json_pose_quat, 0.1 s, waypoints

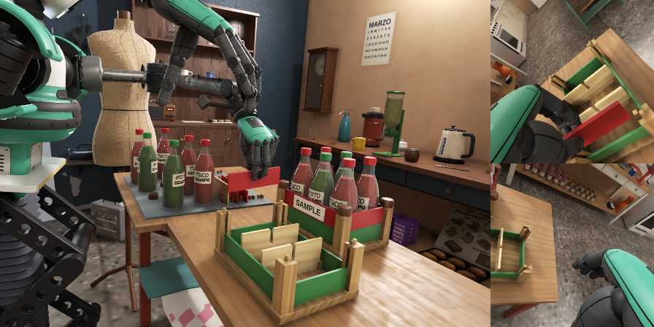R 354 -424 359, 0 1 -100, 94 -35 -1, 96, tips 15 -12 123, 21 106 124, 4 106 125, -13 107 122, -28 104 102. L 528 -163 190, 8 -2 -100, -23 97 -4, 1, tips 14 -39 125, 23 -56 125, 6 -56 125, -11 -43 56, -22 -42 51. Base. Camera 271 -852 368, 31 93 -21, 95 -31 6
{"right": {"position": [0.354, -0.424, 0.359], "rotation": [0.005, -0.822, -0.569, -0.001], "gripper": 0.096, "thumb": [0.015, -0.012, 0.123], "index": [0.021, 0.106, 0.124], "middle": [0.004, 0.106, 0.125], "ring": [-0.013, 0.107, 0.122], "little": [-0.028, 0.104, 0.102]}, "left": {"position": [0.528, -0.163, 0.190], "rotation": [0.039, -0.118, 0.992, -0.017], "gripper": 0.001, "thumb": [0.014, -0.039, 0.125], "index": [0.023, -0.056, 0.125], "middle": [0.006, -0.056, 0.125], "ring": [-0.011, -0.043, 0.056], "little": [-0.022, -0.042, 0.051]}, "base": [0.000, 0.000, 0.000]}

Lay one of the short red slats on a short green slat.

{"right": {"position": [0.354, -0.423, 0.359], "rotation": [0.007, -0.820, -0.572, -0.002]}, "left": {"position": [0.525, -0.178, 0.169], "rotation": [0.044, -0.106, 0.993, -0.020], "gripper": 0.000, "thumb": [0.016, -0.053, 0.120], "index": [0.022, -0.050, 0.123], "middle": [0.006, -0.051, 0.124], "little": [-0.021, -0.041, 0.051]}, "base": [0.001, 0.000, 0.000]}
